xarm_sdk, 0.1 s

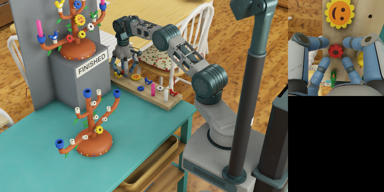R 727 -157 881, 0 0 -100, 66 75 0, 46, tips 0 -33 157, 33 0 158, 0 32 158, -32 0 157. Base. Camera -417 1143 2072, 49 -62 -62, -79 -61 -1
arm.set_servo_cartesian([727.4, -157.1, 880.8, 180.0, 0.0, 139.0])
arm.set_gripper_position(243)
arm.move_thumb(0.0, -32.5, 157.0)
arm.move_index(32.6, 0.0, 157.6)
arm.move_middle(0.0, 32.3, 157.6)
arm.move_ring(-32.3, 0.0, 157.4)
base.move(0.0, 0.0, 0.0)

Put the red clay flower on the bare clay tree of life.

arm.set_servo_cartesian([727.5, -157.3, 879.7, 180.1, 0.0, 138.9])
arm.set_gripper_position(200)
arm.move_thumb(0.0, -28.5, 157.0)
arm.move_index(27.6, 0.0, 157.6)
arm.move_middle(0.0, 27.3, 157.6)
arm.move_ring(-27.3, 0.0, 157.4)
